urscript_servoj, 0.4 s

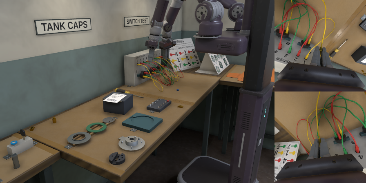R joints -19 58 -5 102 -34 24 60, 496 -95 170, 14 -19 -97, 18 97 -17, 9. L joints -11 24 40 92 -22 17 61, 453 139 196, 15 8 -99, -49 87 0, 9. Torso joints 845. Base. Camera -432 1250 468, 63 -70 -32, -75 -66 -2
servoj([-0.3269, 1.0057, -0.0792, 1.7884, -0.5961, 0.4177, 1.0430]) # right
rq_move(230) # right
servoj([-0.1917, 0.4263, 0.6896, 1.6141, -0.3879, 0.2994, 1.0638]) # left
rq_move(230) # left
set_torso([0.845])
set_base([0.000, 0.000, 0.0000])

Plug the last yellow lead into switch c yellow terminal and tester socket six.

servoj([-0.3842, 1.1768, -0.0625, 1.6055, -0.8849, 0.5549, 1.1198]) # right
rq_move(255) # right
servoj([-0.1469, 0.5088, 0.6080, 1.6103, -0.2809, 0.2634, 0.7136]) # left
rq_move(255) # left
